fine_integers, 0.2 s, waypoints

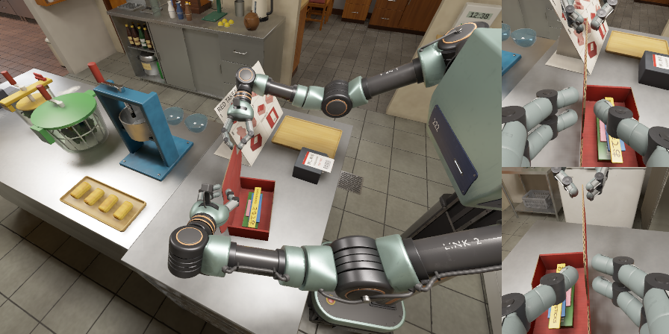R 645 -95 256, -1 88 -47, 100 0 -2, 12, tips 0 -15 146, 12 14 147, -12 14 147. L 644 96 256, -1 -88 -47, -100 0 1, 14, tips 0 16 145, 12 -14 146, -12 -15 147. Base. Camera 501 444 796, 11 -64 -76, -99 -16 -1
64498,-9451,25585,-15645,-15459,-9237,1179,0,-1514,14556,1152,1382,14650,-1151,1369,14666,64437,9632,25563,15565,-15535,9250,1367,0,1639,14502,1151,-1418,14649,-1151,-1457,14669,0,0,0

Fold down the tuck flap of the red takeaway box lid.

64540,-8477,25058,-15651,-15465,-9238,325,0,-1014,14556,1152,882,14650,-1151,869,14666,64434,8590,25036,15573,-15533,9256,599,0,1239,14502,1152,-918,14649,-1152,-957,14669,-2,6,-4
